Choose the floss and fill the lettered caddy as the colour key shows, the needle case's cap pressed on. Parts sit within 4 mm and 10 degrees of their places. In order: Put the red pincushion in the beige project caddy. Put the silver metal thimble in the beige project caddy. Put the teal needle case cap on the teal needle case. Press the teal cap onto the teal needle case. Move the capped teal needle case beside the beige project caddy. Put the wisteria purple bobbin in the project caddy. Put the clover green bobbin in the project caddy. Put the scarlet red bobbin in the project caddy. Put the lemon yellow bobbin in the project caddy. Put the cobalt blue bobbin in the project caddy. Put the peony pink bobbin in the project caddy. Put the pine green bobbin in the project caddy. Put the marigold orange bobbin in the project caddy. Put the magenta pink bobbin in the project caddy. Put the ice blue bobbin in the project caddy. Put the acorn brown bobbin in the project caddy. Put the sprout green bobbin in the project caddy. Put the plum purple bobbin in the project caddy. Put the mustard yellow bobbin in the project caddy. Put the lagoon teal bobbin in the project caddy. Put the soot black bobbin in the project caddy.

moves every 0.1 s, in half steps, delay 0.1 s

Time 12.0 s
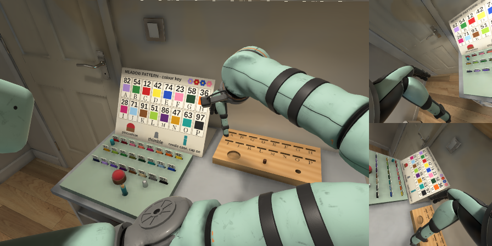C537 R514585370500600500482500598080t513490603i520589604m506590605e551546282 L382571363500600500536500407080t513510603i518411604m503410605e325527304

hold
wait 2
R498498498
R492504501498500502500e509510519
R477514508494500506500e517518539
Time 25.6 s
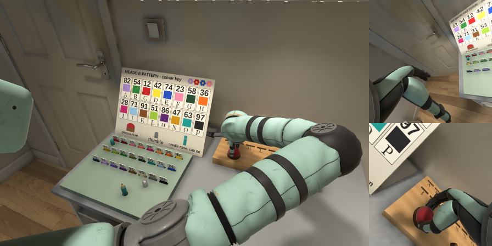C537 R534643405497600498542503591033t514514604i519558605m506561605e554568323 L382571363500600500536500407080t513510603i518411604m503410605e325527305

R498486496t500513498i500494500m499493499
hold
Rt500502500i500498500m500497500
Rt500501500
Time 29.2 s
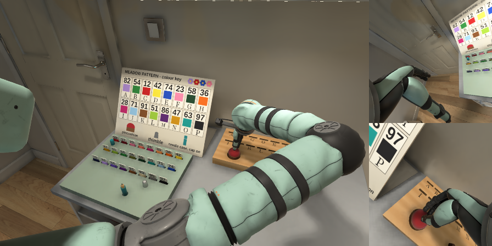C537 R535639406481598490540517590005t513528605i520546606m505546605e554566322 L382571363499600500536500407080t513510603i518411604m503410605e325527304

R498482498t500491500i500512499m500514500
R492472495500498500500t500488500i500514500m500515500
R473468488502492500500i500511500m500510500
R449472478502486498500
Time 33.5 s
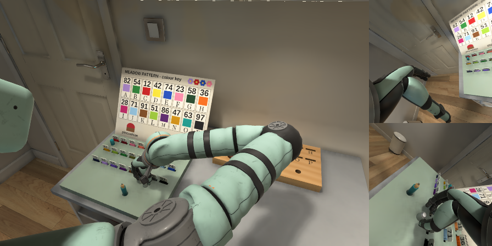C537 R455644375500600500422500563030t513518605i520560606m505561605e543582344 L382571363500600500536500407080t513510603i518411604m503410605e325527304

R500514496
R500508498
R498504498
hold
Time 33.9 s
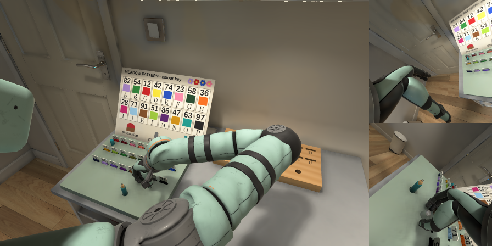C537 R455647375500600500422500563030t513518605i520560606m505561605e543584344 L382571363500600500536500407080t513510603i518411604m503410605e325527304

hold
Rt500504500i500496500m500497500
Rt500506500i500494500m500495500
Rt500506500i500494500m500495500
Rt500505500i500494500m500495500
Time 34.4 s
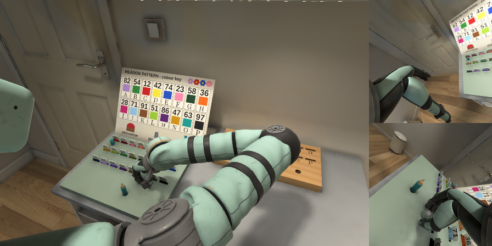C537 R454647375500600500422500563024t513521605i520557606m505558605e542584344 L382571363500600500536500407080t513510603i518411604m503410605e325527304

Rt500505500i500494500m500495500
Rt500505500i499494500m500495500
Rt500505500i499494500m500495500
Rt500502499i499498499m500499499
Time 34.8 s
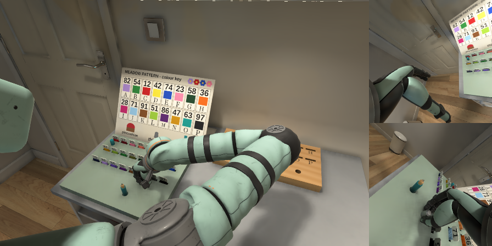C537 R454647375500600500422500563012t513526605i520550606m505552606e542584344 L382571363500600500536500407080t513510603i518411604m503410605e325527304

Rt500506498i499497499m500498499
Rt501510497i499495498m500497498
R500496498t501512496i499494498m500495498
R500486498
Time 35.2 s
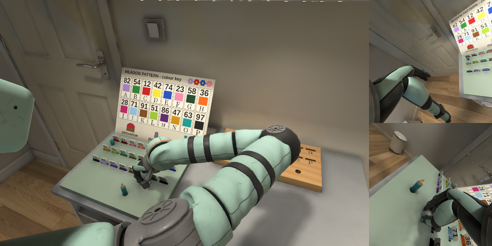C537 R454647375500600500422500563011t513527605i520550606m505552605e542584344 L382571363500600500536500407080t513510603i518411604m503410605e325527304

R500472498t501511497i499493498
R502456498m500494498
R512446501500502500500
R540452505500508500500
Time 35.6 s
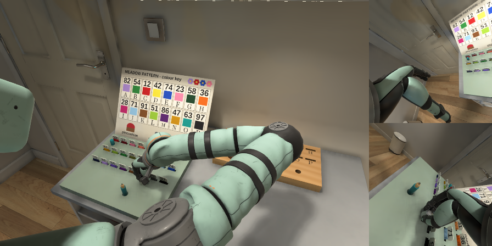C537 R455642375500600500422500563010t513528604i520549606m505552605e543581343 L382571363500600500536500407080t513510603i518411604m503410605e325527304

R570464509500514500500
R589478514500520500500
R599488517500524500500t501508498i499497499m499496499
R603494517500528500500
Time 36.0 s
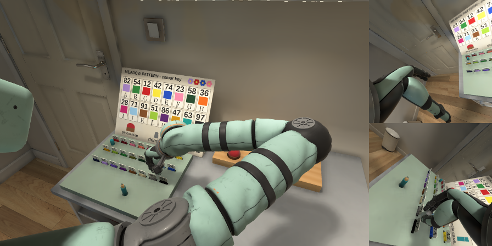C537 R468634378500600500429500570010t513527605i520548606m506551605e550571332 L382571363500600500536500407080t513510603i518411604m503410605e325527304

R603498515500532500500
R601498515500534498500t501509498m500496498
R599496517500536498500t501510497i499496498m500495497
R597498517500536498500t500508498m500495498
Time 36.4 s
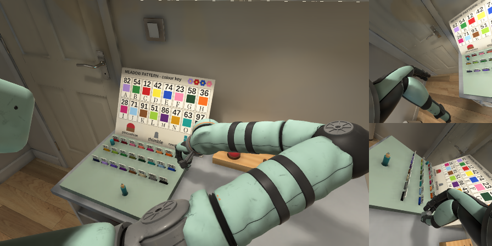C537 R494634382500600500450500587004t513531604i519546605m505550605e555560313 L382571363500600500536500407080t513510603i518411604m503410605e325527304

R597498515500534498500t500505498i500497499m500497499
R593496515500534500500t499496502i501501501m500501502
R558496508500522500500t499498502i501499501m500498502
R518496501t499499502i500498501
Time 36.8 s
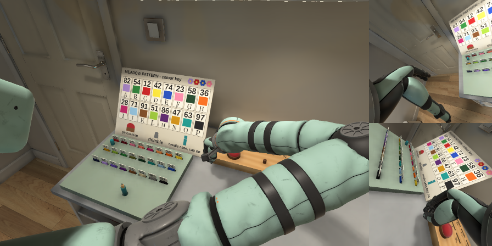C537 R513634385499600500471500596000t513535603i520545604m505547604e555556307 L382571363500600500536500407080t513510603i518411604m503410605e325527304

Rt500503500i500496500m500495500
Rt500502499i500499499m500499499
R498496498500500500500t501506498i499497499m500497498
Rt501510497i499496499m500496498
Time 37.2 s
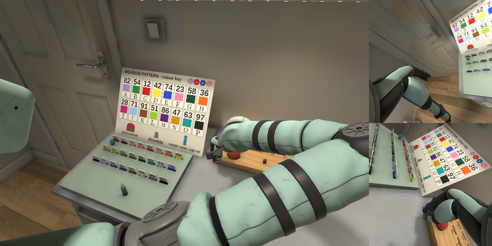C537 R515634386500600500475500597000t513535604i520543605m505544605e555556307 L382571363500600500536500407080t513510603i518411604m503410605e325527304

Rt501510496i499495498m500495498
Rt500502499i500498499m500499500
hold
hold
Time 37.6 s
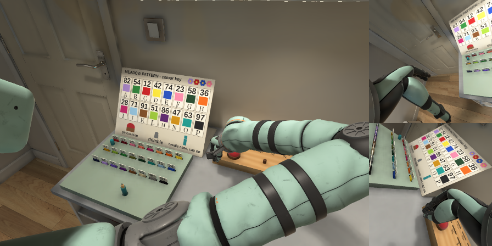C537 R515634386499600500475500597000t513537603i520542605m505543605e555556307 L382571363499600500536500407080t513510603i518411604m503410605e325527304

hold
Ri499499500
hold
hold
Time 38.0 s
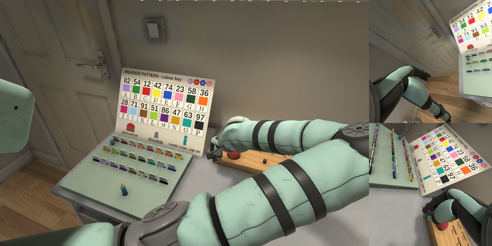C537 R515634386499600500475500597000t513536604i520543605m505543605e555556307 L382571363499600500536500407080t513510603i518411604m503410605e325527304

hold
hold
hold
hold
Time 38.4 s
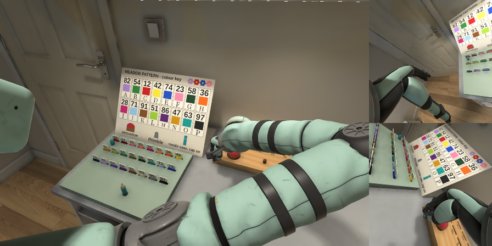C537 R515634386499600500475500597000t513536604i520543605m505543605e555556307 L382571363499600500536500407080t513510603i518411604m503410605e325527304

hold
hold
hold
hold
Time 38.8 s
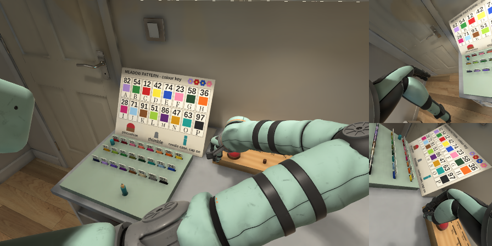C537 R515634386499600500475500597000t513536604i520543605m505543605e555556307 L382571363499600500536500407080t513510603i518411604m503410605e325527304

hold
Ri500499500
Rt500494502i501509502m500495495
Rt500480504i499525503m499490482
Rt498465502i497534501m499490469
Rt500463499i495532498m500498466
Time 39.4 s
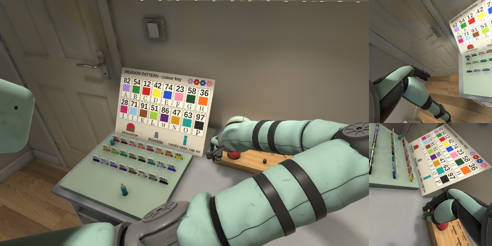C537 R515634386499600500475500597010t513525607i520559608m504535593e555556307 L382571363499600500536500407080t513510603i518411604m503410605e325527304

Rt501472496i494523495m501503477
Rt501483496i495513496
Rm501502496
hold
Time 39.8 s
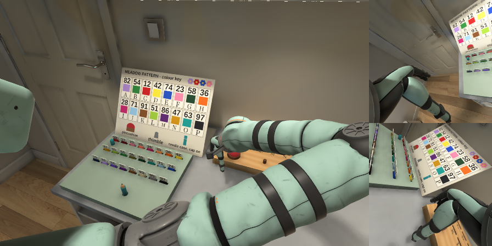C537 R515634386499600500475500597054t513493604i514584605m505536564e555556307 L382571363499600500536500407080t513510603i518411604m503410605e325527304

hold
R506498494498506498500t500510501i500495500
R517496493496514494500t500516501i500490500
R521496493497518492500t500516501i500490500
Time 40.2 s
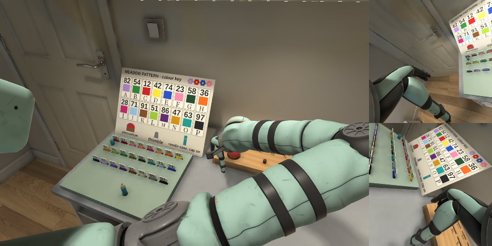C537 R516634386500600499476501597056t513491603i513584606m506537562e555556307 L382571363499600500536500407080t513510603i518411604m503410605e325527304

R521496491497518492500t500514501
R523496492495520492500t500514500i500493499
R525496492493522491500t500511500i500490500
R525498492495522492500t500503500i500489500
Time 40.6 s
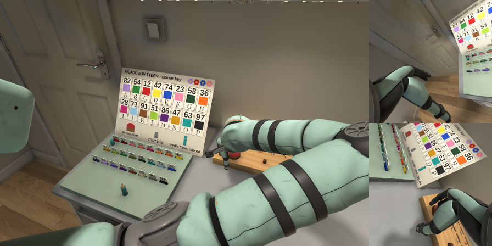C537 R522634384506600494493506600028t513513605i513571605m506537562e555555306 L382571363499600500536500407080t513510603i518411604m503410605e325527304

R527498492495524492500t500502500i500495500
R527496490493524489500t500502500i500496500
R529496490493524489500t500499500
R529496490493526489500t500504499i500493499m500500499
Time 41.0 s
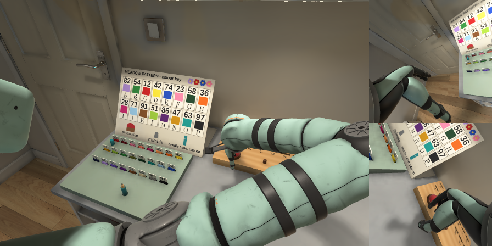C537 R527634382510599489509510599021t513516605i513563606m506537562e555555306 L382571363499600500536500407080t513510603i518411604m503410605e325527304

R529496490493528489500t500502500i500499500m499500500
R531496490493526487500
R533498490493526487500m500500501
R533498490493528487500
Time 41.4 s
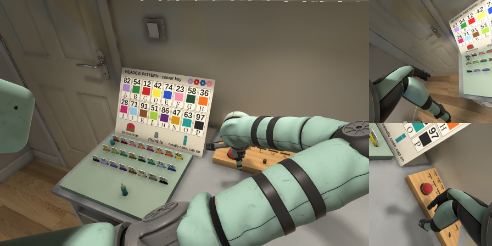C537 R536634380515597480532515594018t513518605i513560606m505537562e555556308 L382571363499600500536500407080t513510603i518411604m503410605e325527304

R533498490493528487500
R533498490491530487500
R533498488491530487500
R535500490493528487500
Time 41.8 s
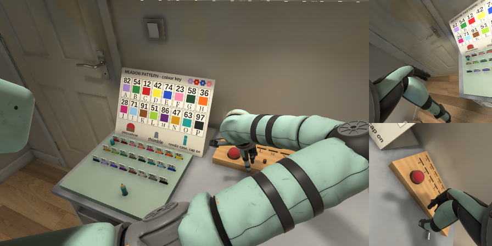C537 R542634378518594471551516585018t513518605i513561606m505537563e555558310 L382571363499600500536500407080t513510603i518411604m503410605e325527304

R535500490493528487500
R533502490493528489500
R533502490493528489500
R533504490491528487500
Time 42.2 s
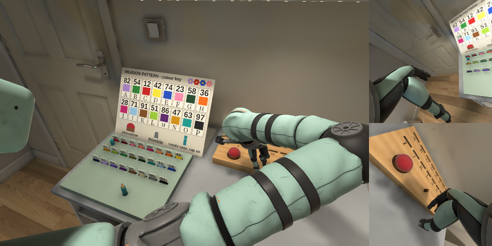C537 R551635376518590461571516568018t513518605i513561606m505537563e555562314 L382571363500600500536500407080t513510603i518411604m503410605e325527304

R533504490491528487500
R533506490493528487500
R531506490493526487500
R529508490493526489500
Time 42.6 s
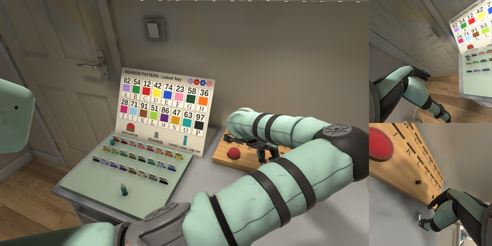C537 R558637374516586452584513553018t513518605i513561606m505537563e555565318 L382571363500600500536500407080t513510603i518411604m503410605e325527304

R527510490493524489500
R527512492495524490500
R525514494495524490500
R519516493495522490500
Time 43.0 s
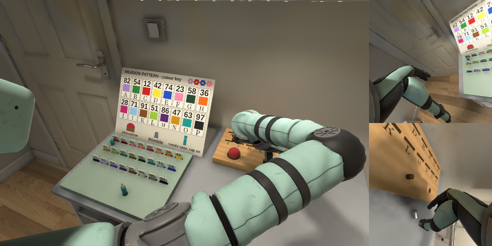C537 R565640372512582444594509532018t513518605i513561606m505537563e555571323 L382571363500600500536500407080t513510603i518411604m503410605e325527304

R517518493495520490500
R512518495495520492500
R508518495495518492500
R504518496497516492500
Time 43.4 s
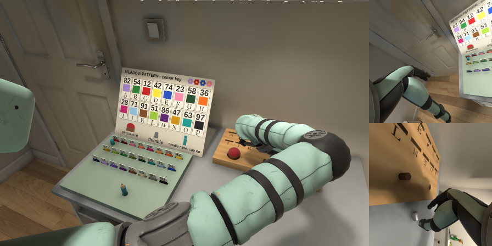C537 R568644371508579439598504518018t513518605i513561606m505537563e554575327 L382571363500600500536500407080t513510603i518411604m503410605e325527304

R502516498496514494500
R500506498498510496500
hold
R498496498500500500500
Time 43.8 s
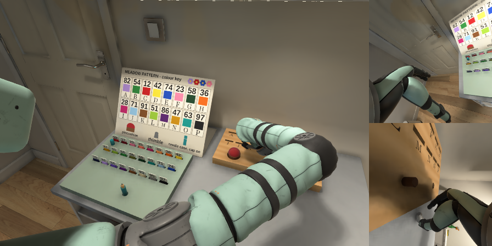C537 R569648371505577436600500508018t513518605i513561606m505537563e552579330 L382571363499600500536500407080t513510603i518411604m503410605e325527304

hold
hold
hold
hold
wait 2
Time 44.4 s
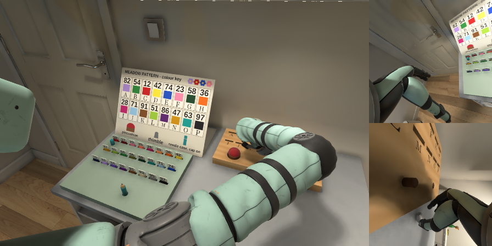C537 R569648371505577436600500508018t513518605i513561606m505537563e552579330 L382571363499600500536500407080t513510603i518411604m503410605e325527304

R501502492
R501508486
R501516482
R502522478
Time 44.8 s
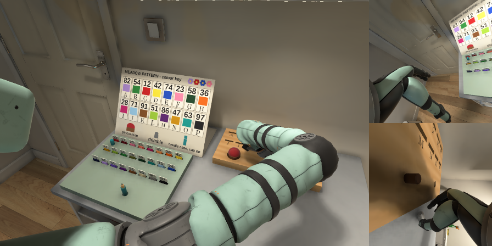C537 R569651369505577436600500508018t513518605i513561606m505537563e552580329 L382571363500600500536500407080t513510603i518411604m503410605e325527304

R501518480
R501510486
R501504492
hold
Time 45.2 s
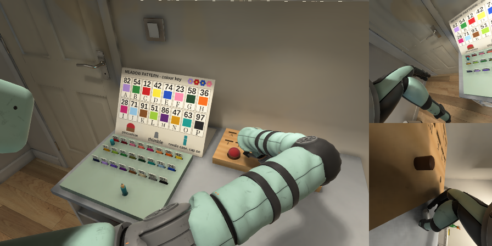C537 R570654366505577436600500508018t513518605i513561606m505537563e553580328 L382571363500600500536500407080t513510603i518411604m503410605e325527304

hold
Rt500503500i500496500
Rt500506500i500494500
Ri500494500
Rt500505500i500494500
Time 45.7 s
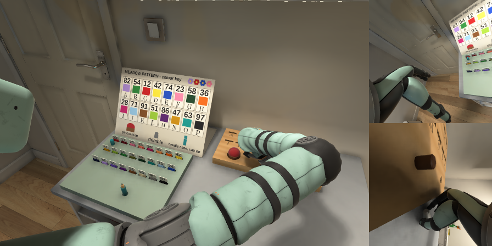C537 R570654366505577436600500508012t513522605i513557606m505537563e553580328 L382571363499600500536500407080t513510603i518411604m503410605e325527304

Rt500505500i501494500
Rt500505500i501494500
Rt500501499i500497499
Rt500505498i500494498m500500499
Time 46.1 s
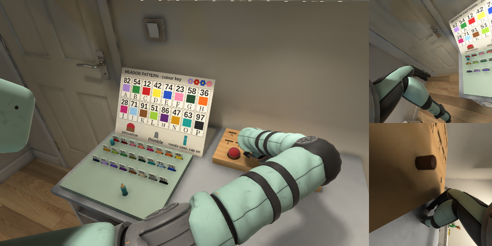C537 R570654366505577436600500508007t513525605i513552606m505537563e553580328 L382571363499600500536500407080t513510603i518411604m503410605e325527304

Rt500509497i501490496m500500497
Rt501510497
Rt501507498i501494498m500500497
Rt501505499i501497499m500500497
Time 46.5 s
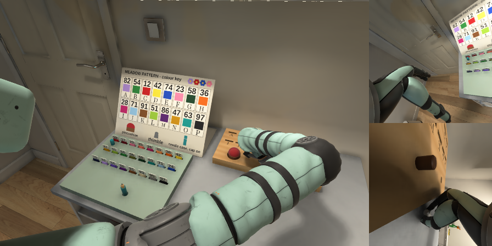C537 R570654366505577436600500508005t513526604i513550605m505537560e553580328 L382571363499600500536500407080t513510603i518411604m503410605e325527304

hold
Rt500504499m500500497
hold
hold
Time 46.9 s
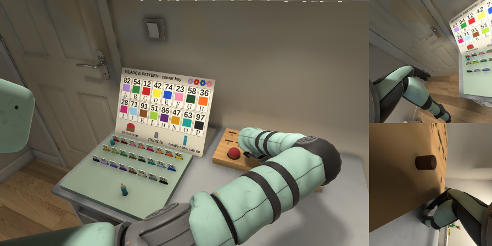C537 R570654366505577436600500508006t513525604i514551605m505537557e553580328 L382571363500600500536500407080t513510603i518411604m503410605e325527304

R498492498
R498486498
R498476498
R500468498
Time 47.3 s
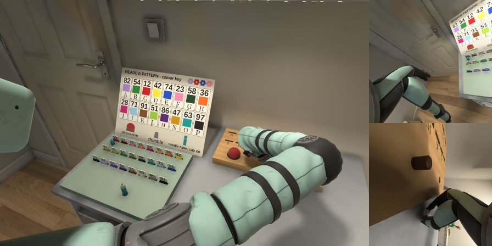C537 R569652366505577436600500508006t513525604i514551605m505537556e553579328 L382571363499600500536500407080t513510603i518411604m503410605e325527304

R500468498
R498472498
R498476496506498504500
R500478496511496511500
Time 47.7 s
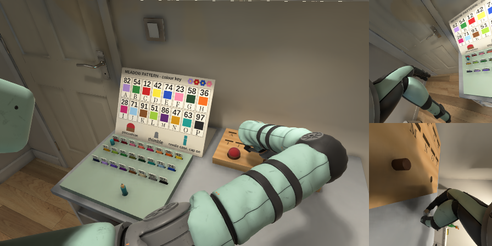C537 R570647366505577437600500508006t513525604i514551605m505537556e554576327 L382571363499600500536500407080t513510603i518411604m503410605e325527304

R500478498513494513500
R500478498513494513500t502505499i500496499m500500501
R498480498515494513500
R498478498517496515500
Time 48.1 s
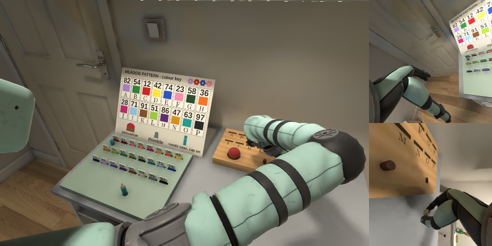C537 R570643366500584445599509513006t513526604i513551605m506537556e555570321 L382571363499600500536500407080t513510603i518411604m503410605e325527304

R500476498517496515500
R500476498517494515500
R498474498519494517500
R498474500521496518500t499504499i500495499
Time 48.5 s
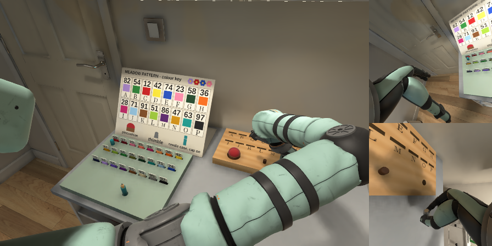C537 R569639367492589456597518519006t514526604i513552605m506537557e556563314 L382571363499600500536500407080t513510603i518411604m503410605e325527304

R498474502521496518500t500505499i501494499m500500499
R498474504521496518500t499504499i500495499
R498476504521496518500i501495499
R498476506521496516500
